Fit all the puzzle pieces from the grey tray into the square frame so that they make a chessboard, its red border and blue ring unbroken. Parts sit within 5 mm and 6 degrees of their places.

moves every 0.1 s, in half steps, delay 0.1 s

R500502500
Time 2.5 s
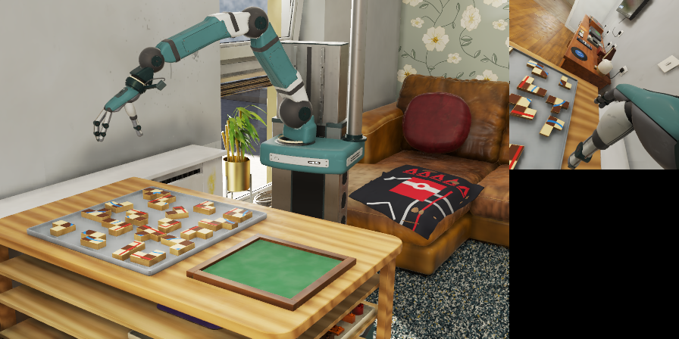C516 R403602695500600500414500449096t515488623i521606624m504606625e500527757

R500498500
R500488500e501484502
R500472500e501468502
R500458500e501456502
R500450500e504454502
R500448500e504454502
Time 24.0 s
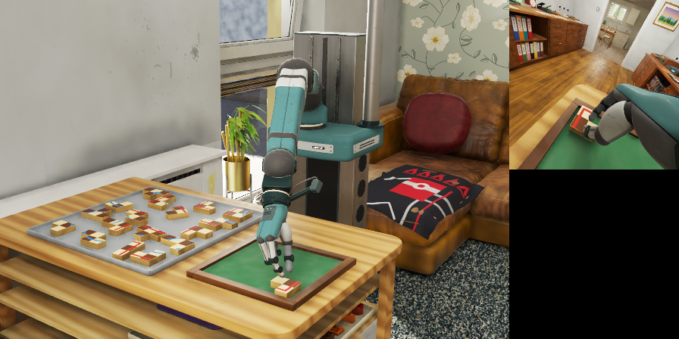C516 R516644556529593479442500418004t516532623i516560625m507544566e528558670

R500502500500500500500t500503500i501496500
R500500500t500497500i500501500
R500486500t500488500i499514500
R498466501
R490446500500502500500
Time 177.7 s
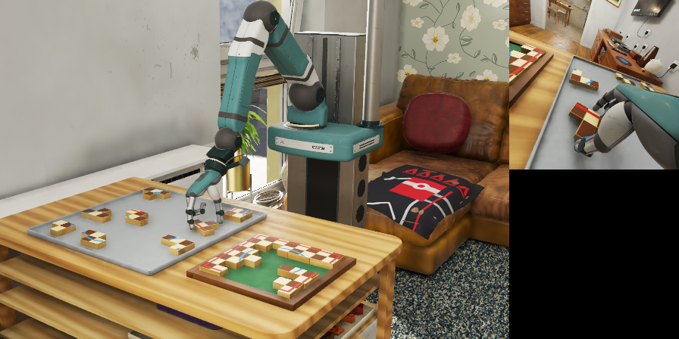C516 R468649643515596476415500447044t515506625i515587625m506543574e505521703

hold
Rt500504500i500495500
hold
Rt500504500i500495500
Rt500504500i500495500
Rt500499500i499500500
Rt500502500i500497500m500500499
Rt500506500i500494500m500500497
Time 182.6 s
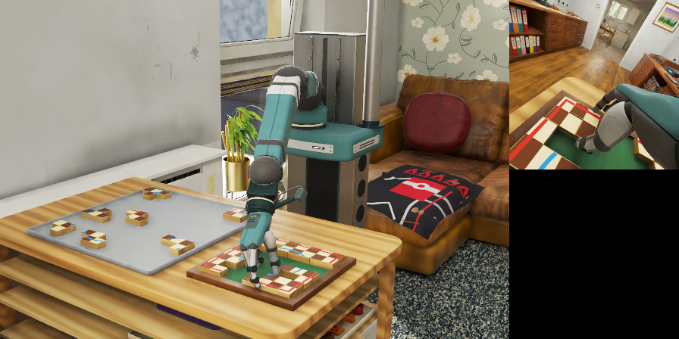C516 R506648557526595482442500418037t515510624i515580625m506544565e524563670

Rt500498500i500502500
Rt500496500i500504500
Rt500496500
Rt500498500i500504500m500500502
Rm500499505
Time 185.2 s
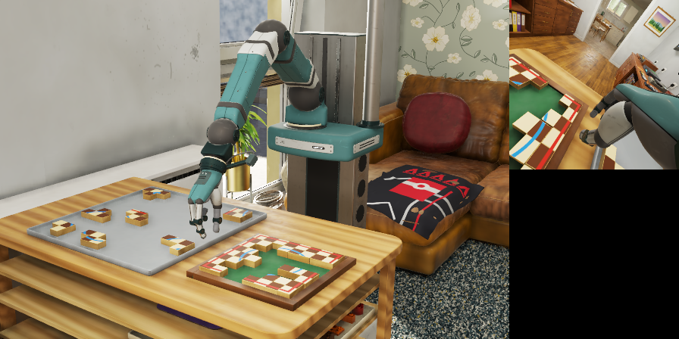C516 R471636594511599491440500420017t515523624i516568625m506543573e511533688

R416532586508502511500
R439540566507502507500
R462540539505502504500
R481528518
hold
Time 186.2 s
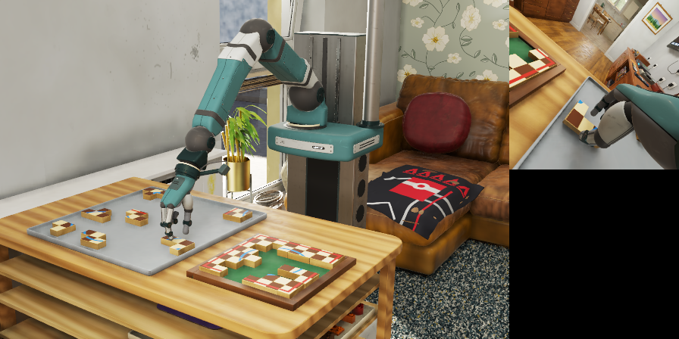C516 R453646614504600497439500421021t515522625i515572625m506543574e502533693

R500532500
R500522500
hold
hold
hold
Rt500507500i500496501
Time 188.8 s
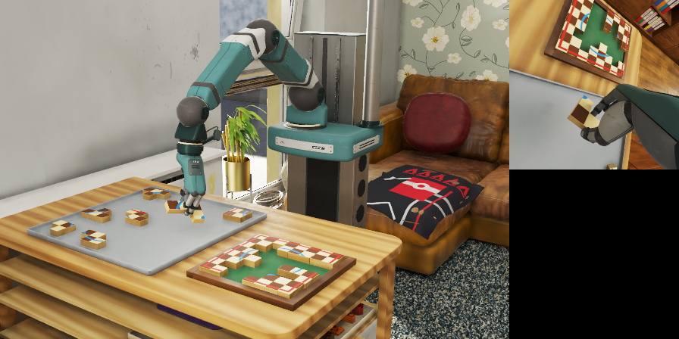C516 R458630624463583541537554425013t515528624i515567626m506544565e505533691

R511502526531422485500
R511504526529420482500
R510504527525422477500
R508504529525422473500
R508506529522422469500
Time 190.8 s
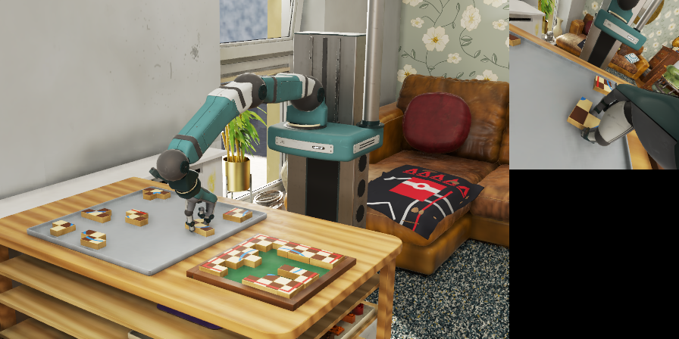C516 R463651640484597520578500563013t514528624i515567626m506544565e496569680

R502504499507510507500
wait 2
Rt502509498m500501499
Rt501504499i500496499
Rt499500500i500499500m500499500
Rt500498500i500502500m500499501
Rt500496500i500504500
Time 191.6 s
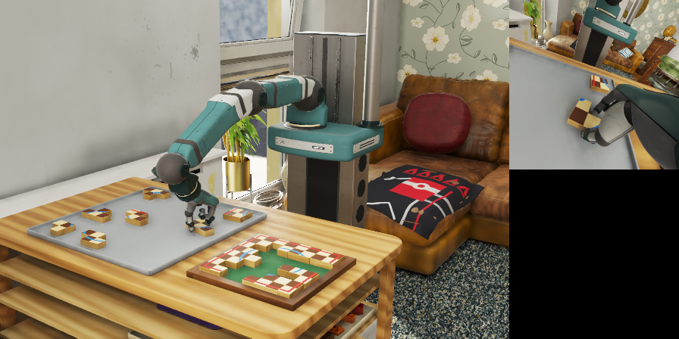C516 R464651641482595526582500557014t514526624i515568626m506544565e496574679

Rt500489500i500510500m500500503
Rt501481500i500518500m500500505
Rm500500506
Rm500500505
Rm500500504
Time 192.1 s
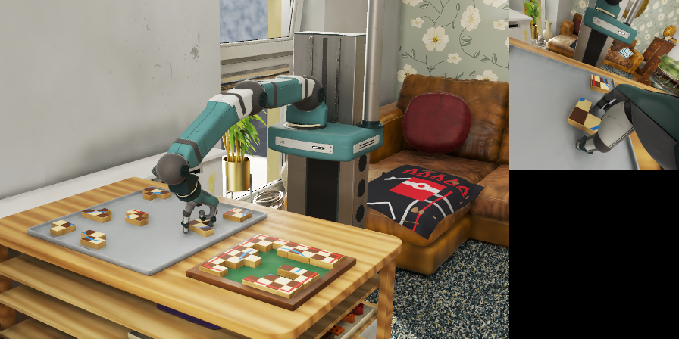C516 R464651641482595526582500557041t515508625i515586626m506543571e496574679

hold
R499490498
R499470498
R500446500t500501500
R501424502
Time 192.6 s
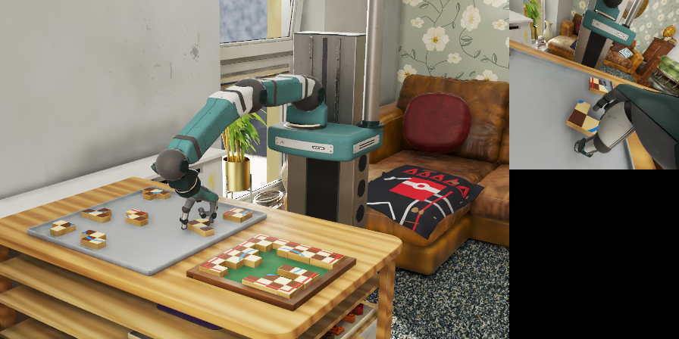C516 R463647640482595526582500557044t515506624i515587626m506543574e496572679

R501426502499514516500
R502448503497536537500
R506472505494556551500
R506486505491564553500
R502494503487568551500
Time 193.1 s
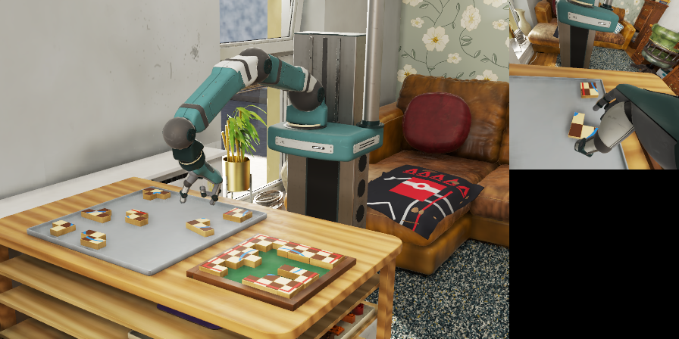C516 R464633641465588531591525532043t515507624i515587626m506543574e500552683

R498498504485570548500
R497498507483572542500
R496498505482574537500
R496500505479576532500
R495500506476578529500
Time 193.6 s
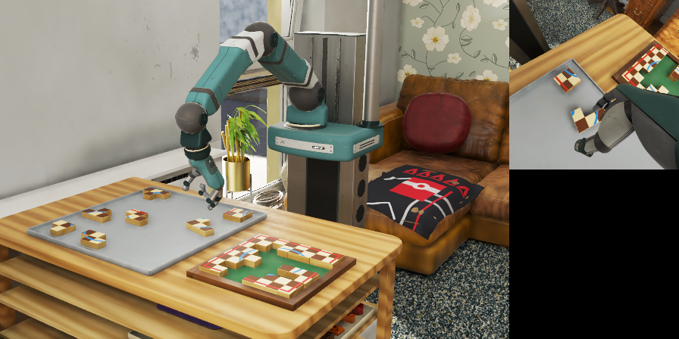C516 R464631642457578545576558470043t515507624i515587626m506543574e504535690

R495500506474578526500
R495500506472578522500
R495502506469578519500
R495500506469578515500
R496502508466576512500
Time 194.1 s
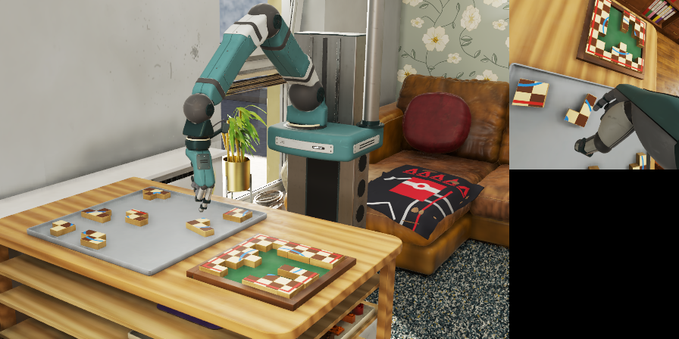C516 R463631644475583550523555420043t515507624i515587626m506543574e507523699

R494502509464576508500
R495504511460576506500
R495506511458574503500
R496508512456574500500
R496510515453572496500
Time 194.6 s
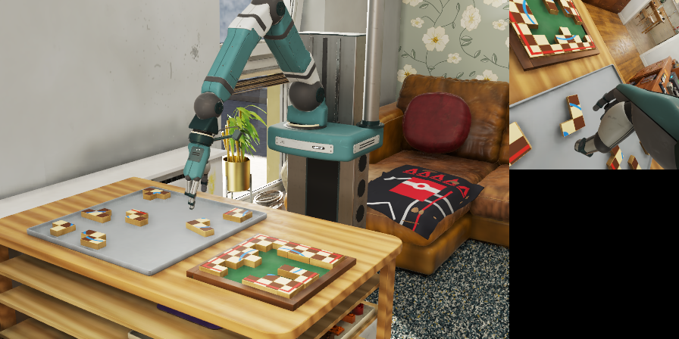C516 R463632646499596527461525411043t515507624i515587626m506543574e509515708

R498522514454566494500
R498540514455556492500
R498552511467540494500
R499556506483520497500
R498544501
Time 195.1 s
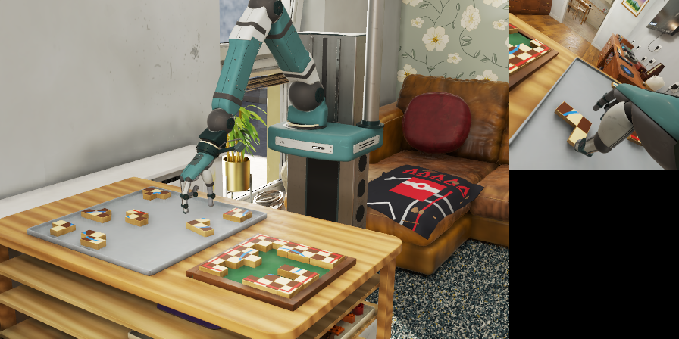C516 R463640648509599490424500436043t515507624i515587626m506543574e508514711

hold
hold
R500502500
hold
R500508500
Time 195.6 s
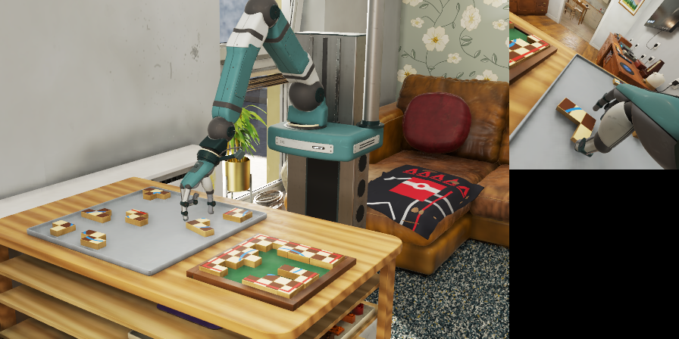C516 R463645648509599489423500436043t515507624i515587626m506543574e506517708

R500514500500502500500
R500524500499502498500
R500532500
R500528500
hold
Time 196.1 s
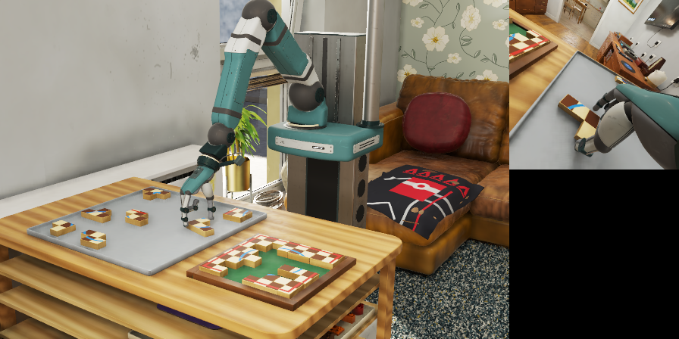C516 R463649648509599489423500437043t515507624i515587626m506543574e504520706

hold
hold
Rt500504500i500496500
hold
Rt500504500i500496500
Rt500504500i500496500
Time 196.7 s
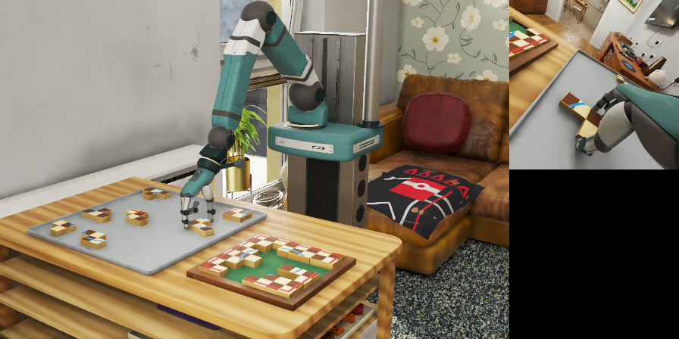C516 R463650647509599489423500437039t515509624i515584626m506543574e503521705

Ri500496500
Rt500501500i500499500
Rt500504500i500496500m500500499
Rt501506500i501495500m500500497
R498504501493510497500t501507500i501494500
R498504504483526490500i500494499m500500497
R497506507474538484500m500500497
R499506508471540484500m500500497
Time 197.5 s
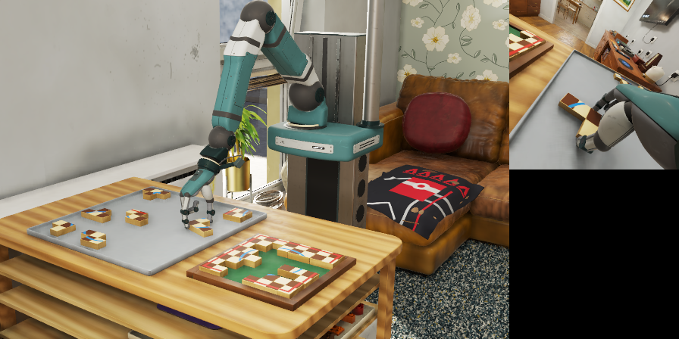C516 R463650648511598483418499443036t515512625i516582626m506543571e503521705

R499496506479528488500m500500497
R498476501493508497500
R504458492504492502500m500500497
R512450479508486504500
R528452453507480503500
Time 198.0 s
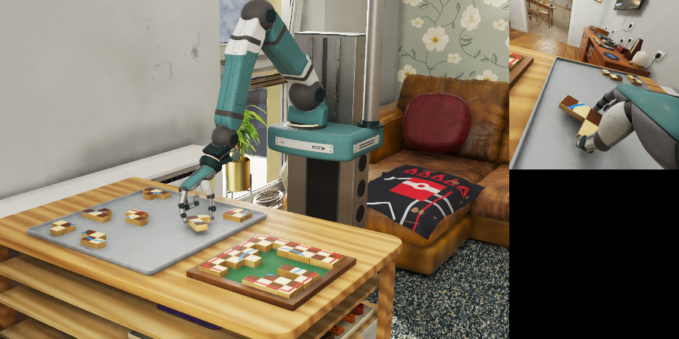C516 R463646647514594468409500458036t515512625i515582625m507543566e504519707

R549464421504476502500
R565476398500474500500
R571486389500476500500
R571492386500476500500
R574494384500476500500
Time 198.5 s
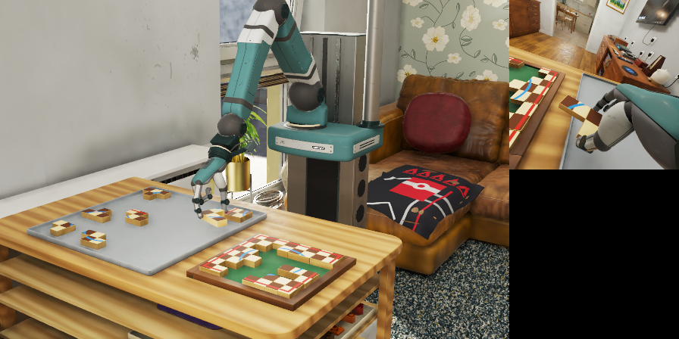C516 R475637628518595475419500441036t515512625i515582625m507543565e513517704

R575500385499478498500
R575502385499480498500
R575506385499480498500
R573510385497482500500
R571516389497482500500
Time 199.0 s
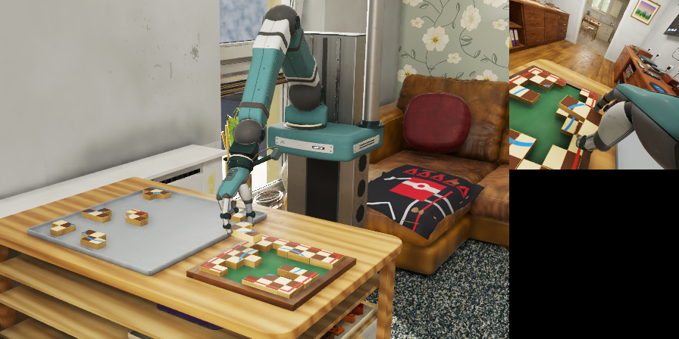C516 R493636599523595479432501426036t515512625i515582625m507543565e519525691

R568522393498484501500t499506499i501494500m500501500
R558528410500488500500
R541532437499492498500
R525528465497496500500
hold
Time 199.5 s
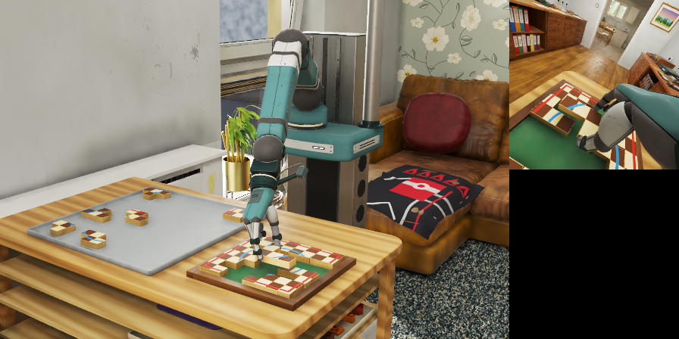C516 R509642575526595483442501419036t514512624i515582625m506544565e525540678

hold
R500502500
hold
R500504500499502498500
R498506501498504497500
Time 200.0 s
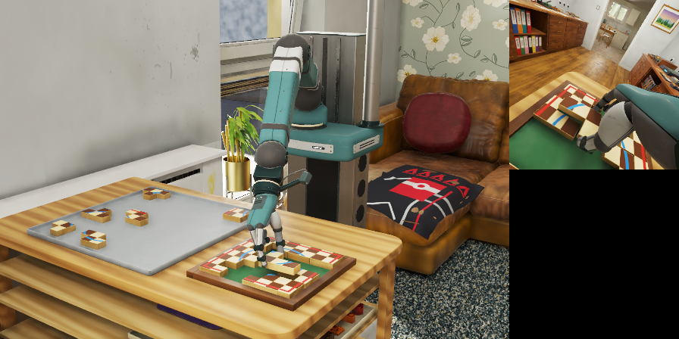C516 R510644573526595482442500418036t514512624i515582625m506544565e525542677

R498510501498504497500t501506500
R498516501
R500516500499502498500
R499510498
hold
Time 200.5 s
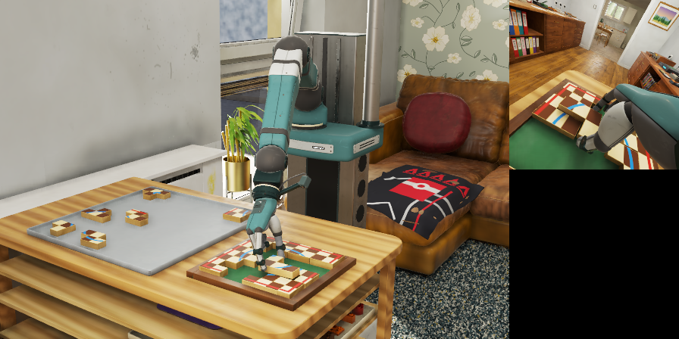C516 R510646573527594480440500420036t514512624i515582625m506544565e525544676

R501502502
hold
hold
hold
hold
Rt501503500i500497500
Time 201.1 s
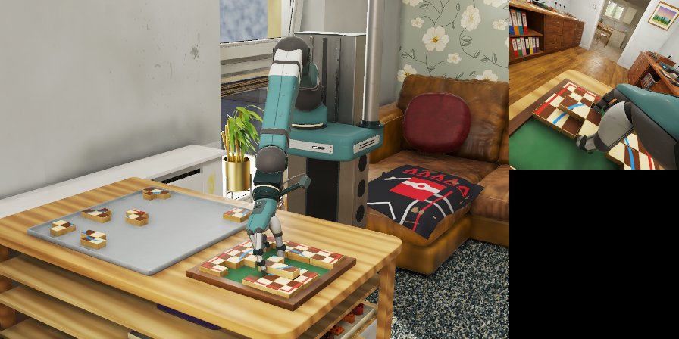C516 R510646573527594479440500420036t514512624i515582625m506544565e525544676

Rt500501500i500499500
Rt500498500i500502500
Rt500496500i500504500
Rt500496500i500504500
Rm500500502
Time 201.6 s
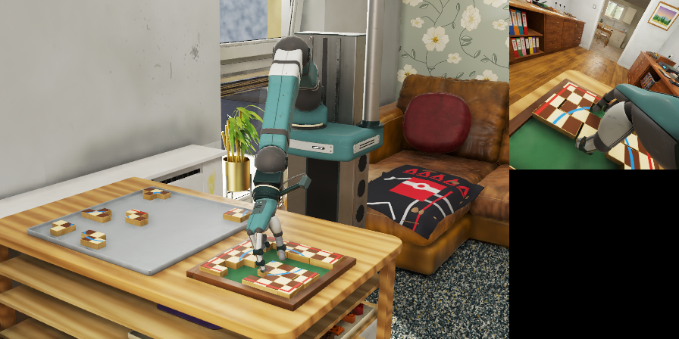C516 R510646573527594479440500420041t515509624i515585625m506544565e525544676

Rm500499505
Rm500500506
R500494500m500500506
R500478500m500500504
R500468500m500500503
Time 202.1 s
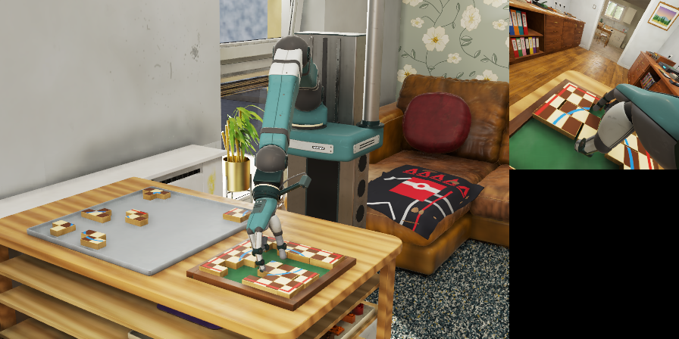C516 R510645573527594479440500420044t515507624i515587625m506544572e525544676

R498470501
R499478498
R500490500
hold
hold
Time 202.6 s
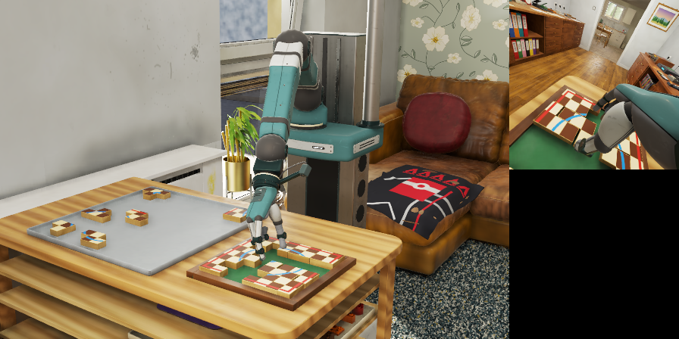C516 R510639573527594480440500420044t515507624i515587625m506544574e525540678

hold
R531504492500494500500
R562508488500490500500
R571524486500488500500
R558538488500490500500
R533540494
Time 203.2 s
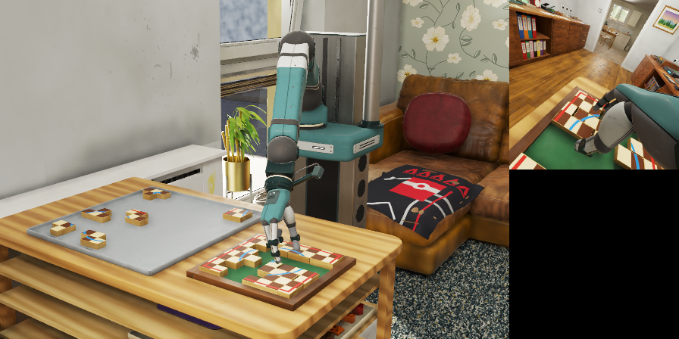C516 R520641571528594481445500417044t515507624i515587625m506544574e529541677

R516528498
R503514500
R500504500
R500490500
R500478500
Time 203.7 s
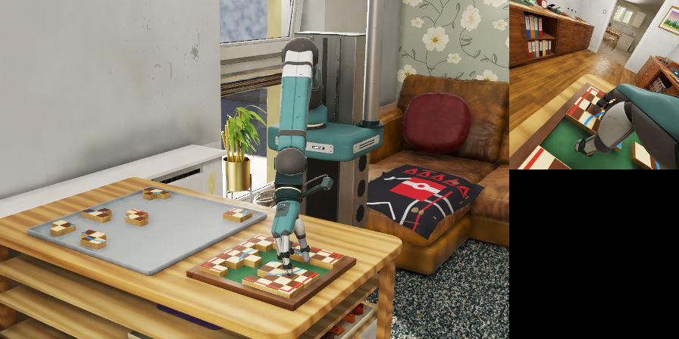C516 R524647571529594482447500415044t515507624i515587625m506544574e531545675

R500472500
R498476501
R500486500
hold
hold
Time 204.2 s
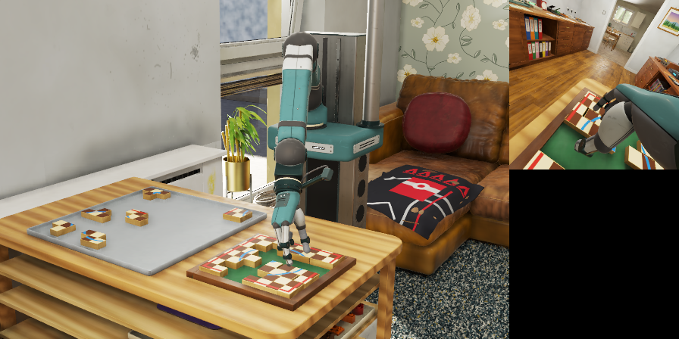C516 R524641571529594482447500415044t515507624i515587625m506544574e531541677

hold
R483490524502498503500
R463476551506496508500
R443472579506494513500
R432480595509492516500
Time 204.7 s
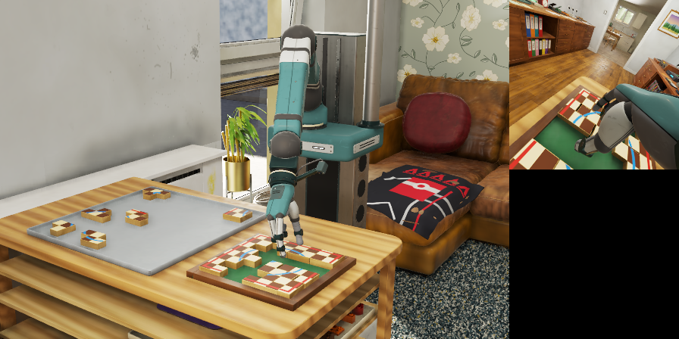C516 R519637577525595484448500414044t515507624i515587625m506544574e530537679

R426488604512492516500
R423490606513492518500
R423494606511492519500
R422496607511492519500
R423498609511492519500
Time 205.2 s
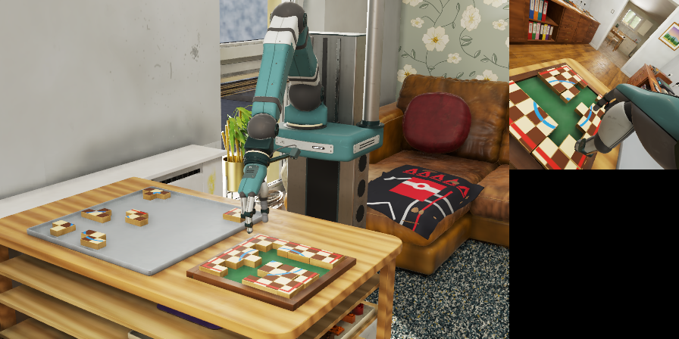C516 R500634604511599493454499411044t515507624i515587625m506544574e524522692

R421498610511494519500
R420500608511494519500
R420500608511494519500
R420502608511496519500
R420504608508498519500
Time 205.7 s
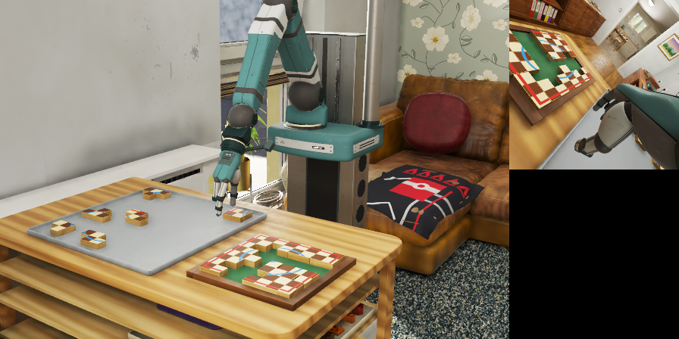C516 R480633632494600502460500409044t515507624i515587625m506544574e518513705

R418506609508500519500
R419506611509500520500
R419506611511502519500
R419506611511504519500
R418510609508506519500
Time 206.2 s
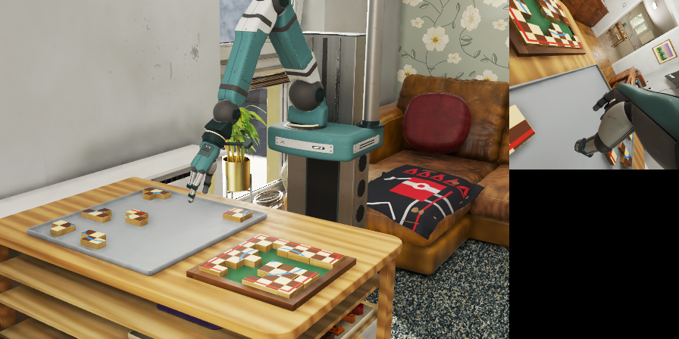C516 R460634659478597510459500409044t515507624i515587625m506544574e512509716

R418512609509508520500
R419512611511508519500
R418514612511510519500
R418516612511512519500
R418520609511512519500
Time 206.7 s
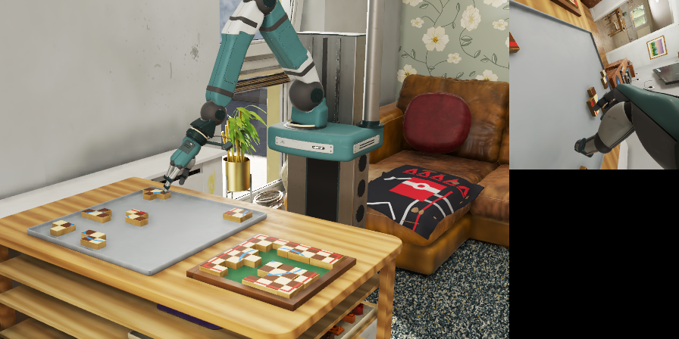C516 R440636687464591519453500412044t515507624i515587625m506544574e504509725

R422526607510512517500
R426532599510512517500
R444536577509510513500
R463534551506506508500
R481522526
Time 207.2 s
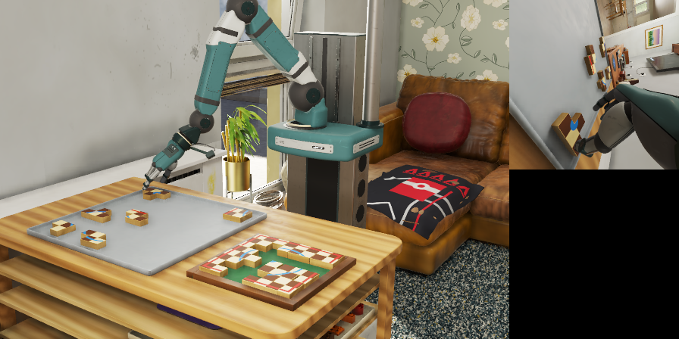C516 R424643710455584530445500416044t515507624i515587625m506544574e492515731

hold
R498504504
hold
hold
R500510500
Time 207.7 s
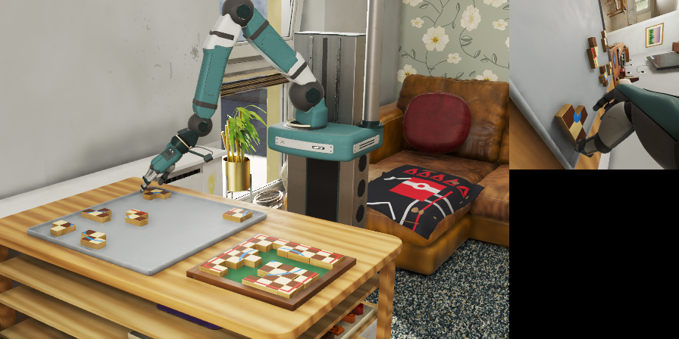C516 R422645712454583531444500417044t515507624i515587625m506544574e489518732

R501520502
R501530502
R500532503
R500522500
R500510500
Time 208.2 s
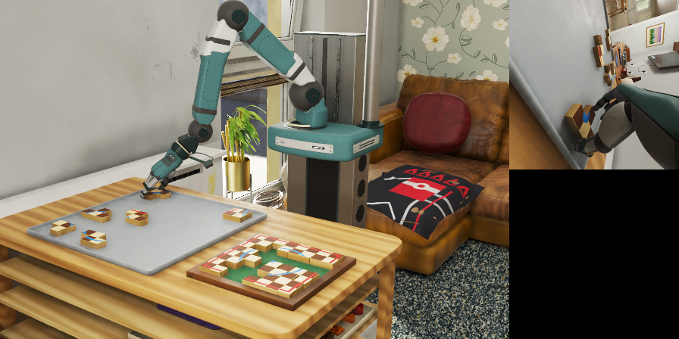C516 R422650712454583531444500417044t515507624i515587625m506544574e485521731

hold
hold
Rt501504500i500495500
hold
Rt501504500i500495500
Rt500504500i500495500
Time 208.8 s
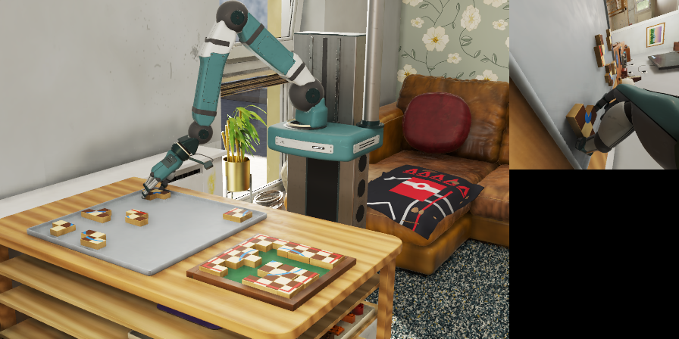C516 R422651712454583531444500417038t515510624i515583625m506544574e484522730

Rt499500500i500499500
Rt500504500i500496500m500500499
R500502500499502498500t500506500i500494500m500500497
R497500500490512490500
R494500499483524480500t501507500i501493500m500500497
R493500497476534473500m500500497
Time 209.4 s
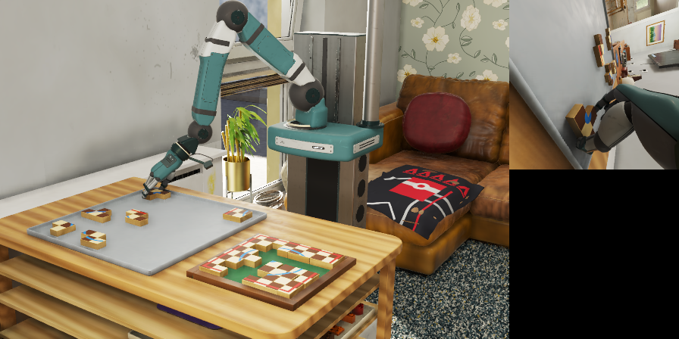C516 R422651712457585530442500419037t515510624i515581626m506544572e485521731

R493500497472540471500m500500497
R493500497471544474500i500494499m500500497
R494500499471546476500
R496502501469548480500m500500497
R496502501468548483500
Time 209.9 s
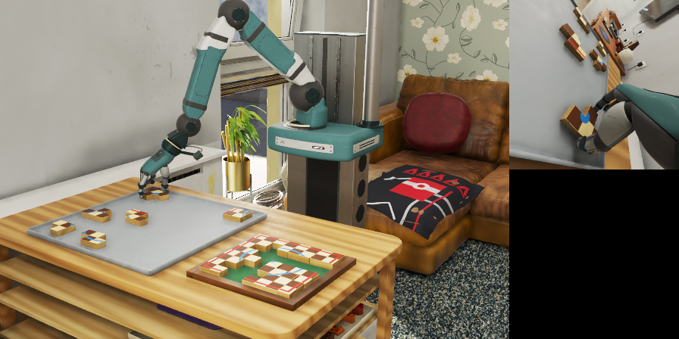C516 R422651711487598518417500444037t515510625i515581625m507544567e486520733

R497502502468548486500
R497502502467548489500
R500504503465548493500
R501504502465548495500
R502504503464546498500
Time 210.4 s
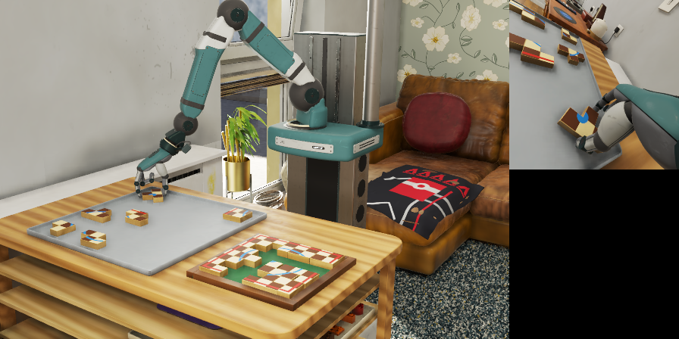C516 R422651710501600491401500484037t515510625i515581625m507544565e485520734

R502504503464544501500
R502504503465540503500
R504502502471532504500
R503488500490512503500
R501468494509490499500
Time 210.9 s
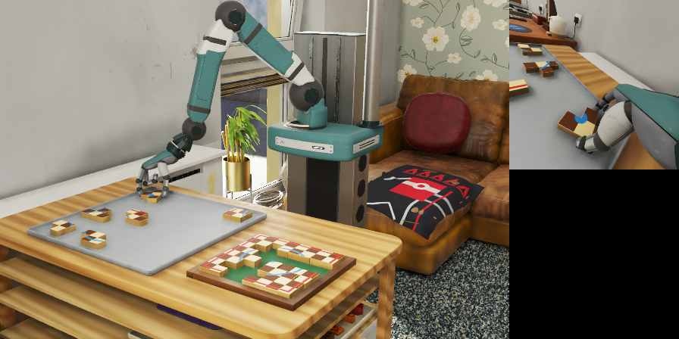C516 R422650710492592462402500521037t515510625i515581625m507544565e483521735

R511452477519474499500
R525448455519468499500
R547460425512468499500
R564474400504468499500
R575484388502468499500
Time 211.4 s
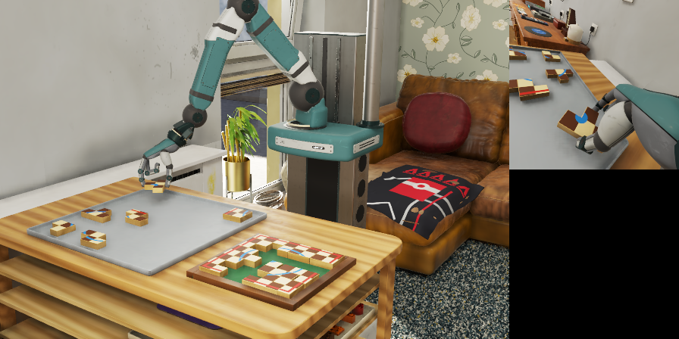C516 R427640702499596471400499502037t515510625i515581625m507544565e493513733

R579490383500468500500
R579492380499468498500
R578496378499468498500
R578498378499468498500
R581500379500468500500
